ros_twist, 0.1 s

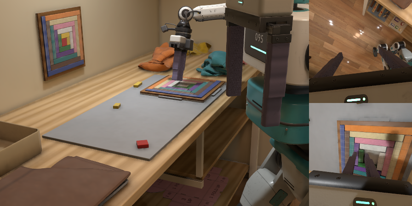R 243 -539 61, 19 21 -96, -64 -71 -28, 30. L 369 450 301, 0 0 -100, 0 -100 0, 128. Base. Camera 620 998 507, -17 -93 -33, -98 19 -2

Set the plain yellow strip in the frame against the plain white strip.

right_twist: {linear: {x: 0.084, y: -0.051, z: 0.020}, angular: {x: -0.15, y: 0.14, z: -0.70}}
right_gripper: {position: 0.030}
left_twist: {linear: {x: 0.000, y: 0.000, z: 0.000}, angular: {x: 0.00, y: 0.00, z: 0.00}}
left_gripper: {position: 0.128}
cmd_vel: {linear: {x: 0.000, y: 0.000}, angular: {z: 0.00}}
